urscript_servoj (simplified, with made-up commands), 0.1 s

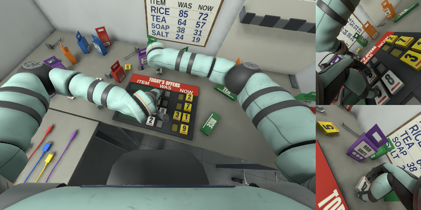R joints 78 22 -70 74 62 -93 98, 597 -7 15, 0 -13 -99, 100 0 0, 32, tips 13 14 105, 18 59 105, 4 59 105. L joints 76 37 -84 130 61 -108 131, 384 8 36, 6 -2 -100, -96 26 -6, 42, tips 12 -12 104, 18 -67 105, 3 -67 105. Torso joints 220. Base. Head 0 54. Camera 138 0 503, 45 0 -89, 0 -100 0
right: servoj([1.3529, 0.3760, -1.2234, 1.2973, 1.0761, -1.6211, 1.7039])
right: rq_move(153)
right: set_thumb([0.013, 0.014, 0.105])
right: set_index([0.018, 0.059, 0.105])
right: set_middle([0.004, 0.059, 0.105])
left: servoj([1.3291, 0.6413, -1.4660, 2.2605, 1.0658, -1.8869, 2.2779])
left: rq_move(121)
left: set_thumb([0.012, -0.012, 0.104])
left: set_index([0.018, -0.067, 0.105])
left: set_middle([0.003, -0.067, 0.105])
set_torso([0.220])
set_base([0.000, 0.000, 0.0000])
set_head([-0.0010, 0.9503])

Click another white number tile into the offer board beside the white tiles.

right: servoj([1.3560, 0.3758, -1.2216, 1.2943, 1.0785, -1.6206, 1.7000])
right: rq_move(199)
right: set_thumb([0.015, 0.038, 0.099])
right: set_index([0.017, 0.044, 0.101])
right: set_middle([0.004, 0.049, 0.102])
left: servoj([1.3070, 0.6347, -1.4885, 2.2485, 1.0126, -1.8807, 2.2803])
left: rq_move(120)
left: set_thumb([0.014, -0.012, 0.105])
set_torso([0.219])
set_base([0.000, 0.000, 0.0003])
